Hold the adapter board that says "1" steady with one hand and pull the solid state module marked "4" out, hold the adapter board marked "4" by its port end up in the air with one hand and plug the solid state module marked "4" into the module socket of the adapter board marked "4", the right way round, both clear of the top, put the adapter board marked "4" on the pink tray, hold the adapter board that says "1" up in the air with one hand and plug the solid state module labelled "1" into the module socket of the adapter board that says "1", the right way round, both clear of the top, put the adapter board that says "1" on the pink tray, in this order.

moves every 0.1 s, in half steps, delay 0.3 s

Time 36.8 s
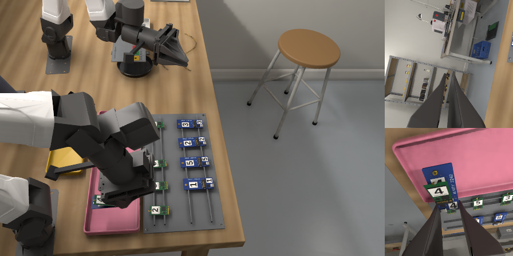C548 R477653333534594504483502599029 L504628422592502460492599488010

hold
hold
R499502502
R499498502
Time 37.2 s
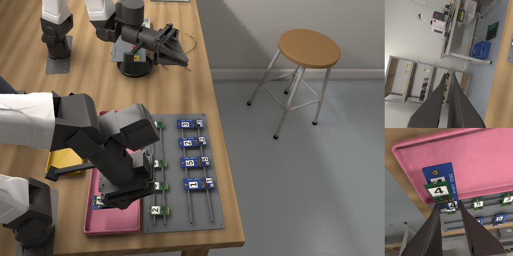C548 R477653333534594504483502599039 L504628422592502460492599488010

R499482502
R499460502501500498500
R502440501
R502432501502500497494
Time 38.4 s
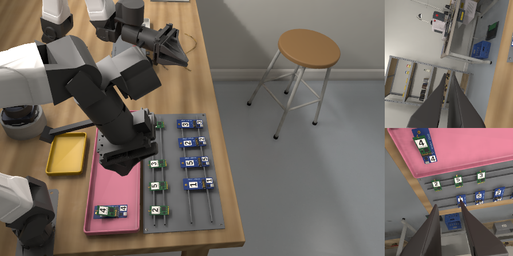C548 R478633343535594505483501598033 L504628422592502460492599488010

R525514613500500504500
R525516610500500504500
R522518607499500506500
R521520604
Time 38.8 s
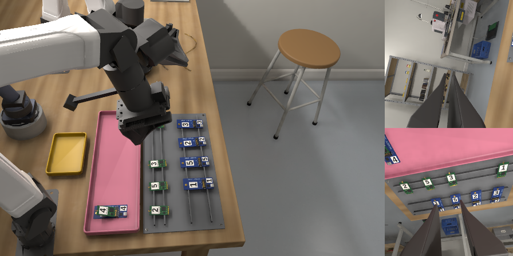C548 R482635364531595504483501598033 L504628423592502460492599488010

R520518594498500503500
R516520582497500505500
R510532557
R501546529498500503500
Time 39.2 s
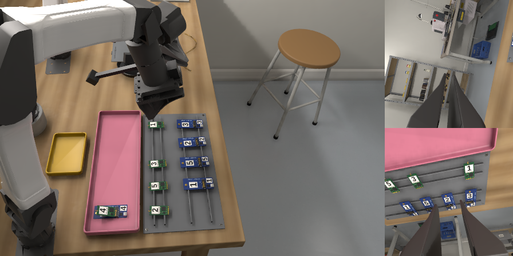C548 R487639385527596504483501598033 L504628422592502460492599488010

R498546511
R500540504
R499526502
hold
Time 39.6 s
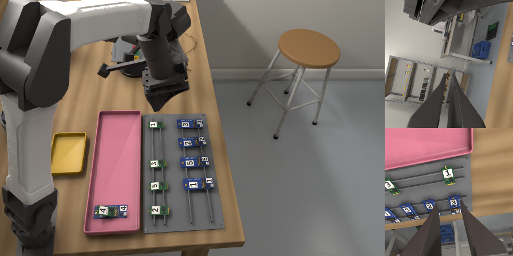C548 R488646395525597503483501598033 L504628423592502460492599488010

L499494502
R497506501
hold
R497506501500500504500
R499508502
hold
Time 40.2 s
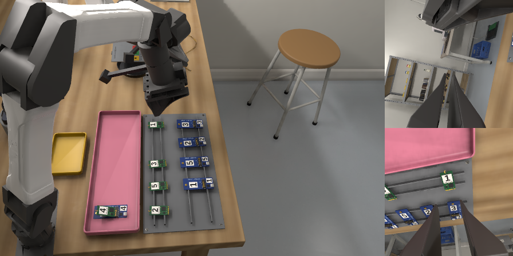C548 R488648395525597503483501598033 L504628423592502460492599488010

hold
hold
R502500501
R503500499
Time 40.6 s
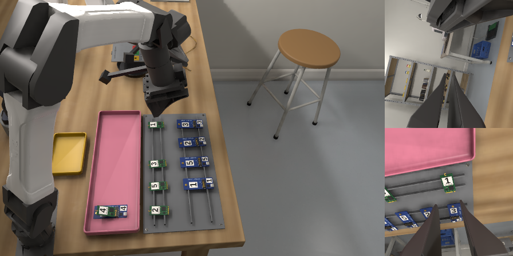C548 R488649395524597503483501598033 L504628423592502460492599488010

R502502501501498503500
R502502501
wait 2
R502500501502502501500
R501502503
R499502502500502500500
hold
R503502499
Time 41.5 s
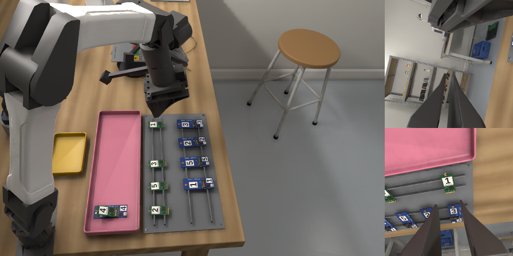C548 R488650395522597503482501598033 L504628423592502460492599488010

hold
hold
R497502501
R498504499499498502500
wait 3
R497504501
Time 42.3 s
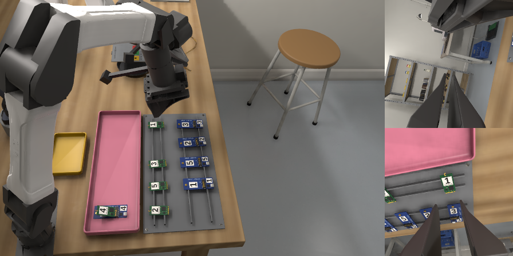C548 R488650395522597503482501598033 L504628423592502460492599488010

R496504502
R497504501
hold
R497504501
hold
hold
R496504502
hold
R496504502
hold
hold
R498506499499502502500
R501506498
R498506499
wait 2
R499506497
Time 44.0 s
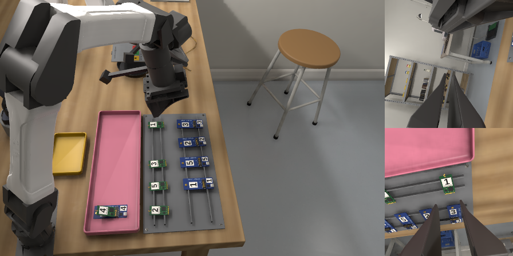C548 R488650395522597503483501599033 L504628423592502460492599488010

R500508496
hold
hold
R501504498499498502500
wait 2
R502522501500502500500
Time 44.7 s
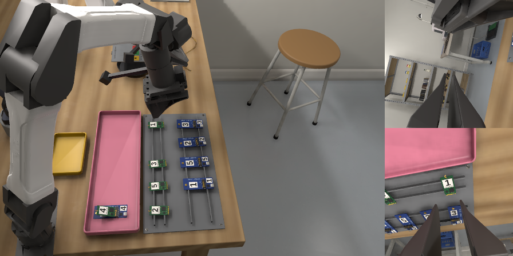C548 R488650394522597503483501599033 L504628423592502460492599488010

R502542501
R503550499500502500500
R503542499500502500500
R505526499
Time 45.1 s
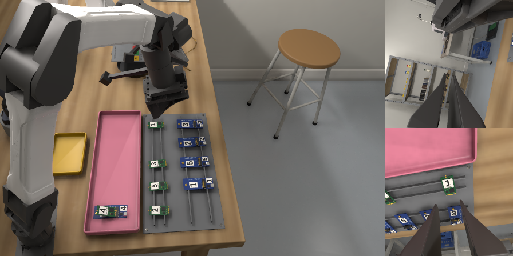C548 R488651395522597503482501598033 L504628423592502460492599488010

hold
hold
hold
R499514497500500500500
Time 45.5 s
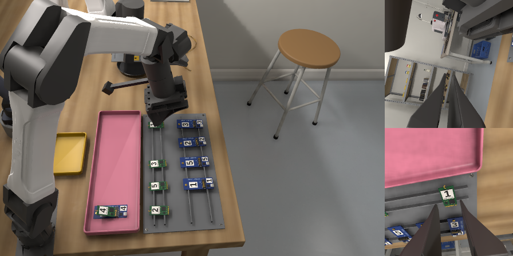C548 R489659395523597503483501599033 L504628423592502460492599488010

R498524499
R502528497497500501500
R504522498
R503514499
R502508497500500500500
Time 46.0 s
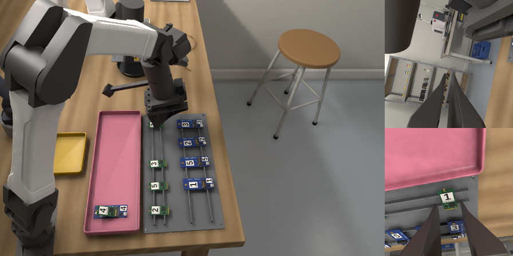C548 R488661395523597504482500598033 L504628423592502460492599488010

hold
hold
R501504498500500500467
hold
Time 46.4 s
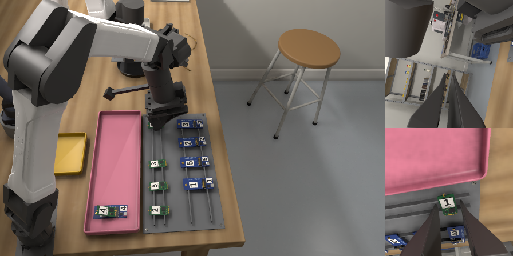C548 R489663395522597504482500598033 L504628423592502460492599488010

hold
hold
hold
hold
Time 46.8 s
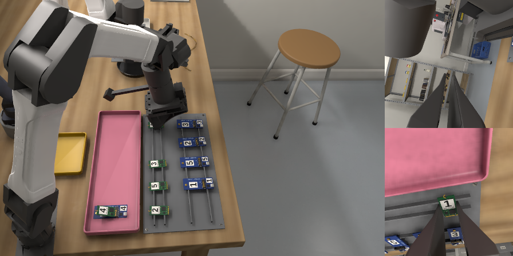C548 R489664395522597504482500598021 L504628423592502460492599488010

R501482498 L497494501498500499503
R502462497 L498494496498502499500
R507442492 L498496480498506499500
R514434485 L498498457500508500500
R528438461503502499500 L495500427500514500500
R540448433503504502500 L494502405500520500500
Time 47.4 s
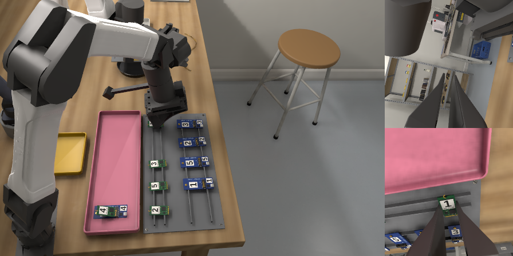C548 R488661394522598503482501598021 L504628422591502459492599488013

R547454414502504504500 L492506393500522500500
R548458408500504504500 L492508390502522501500
R548462408499504506500 L492510390502522501500
R551462407 L492510390502522501500
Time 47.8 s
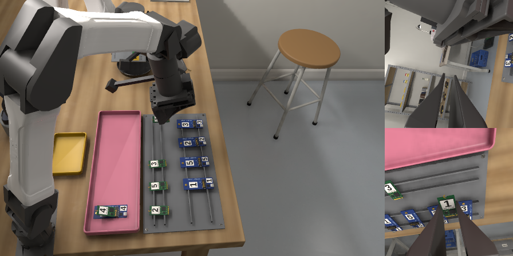C548 R494650387522598503484500599021 L503628409587502451492599489013

R548460412501504505500 L489512386502524501500
R542458418 L487510385502524501500
R536464428501502503500 L489510391502522501500
R528474442501502503500 L490512401502520501500
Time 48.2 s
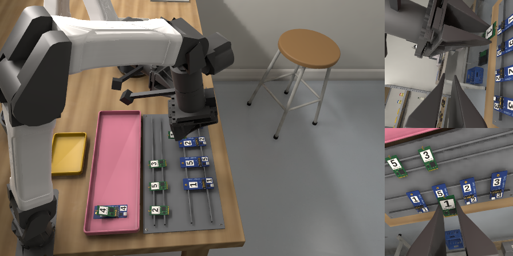C548 R504643369518598502487501599021 L501629388579501438490599490013

R521482457 L499512416502516501500
R517488468501502503500 L509510431502512501500
R509496482 L515508451
L518508466
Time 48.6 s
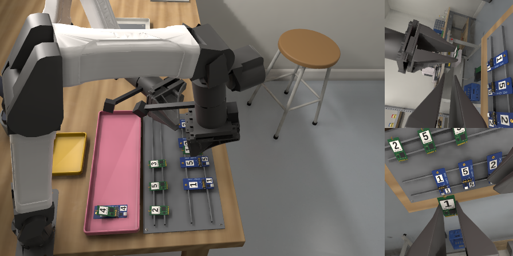C548 R512637354517599502489500599021 L499630367569502427489599491013

L510508480
hold
hold
hold
